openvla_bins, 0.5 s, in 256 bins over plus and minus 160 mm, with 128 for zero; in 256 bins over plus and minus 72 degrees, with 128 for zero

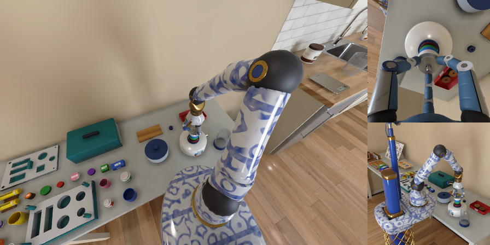R 59 39 789, 0 61 79, -42 -72 55, 38, tips 0 -27 146, 23 13 146, -24 13 146. Base. Head -17 53. Camera 830, 0 -61 -80

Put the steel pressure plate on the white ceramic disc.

128 127 127 128 128 128 73 128 122 129 135 131 130 119 132 131 128 128 128 128 128
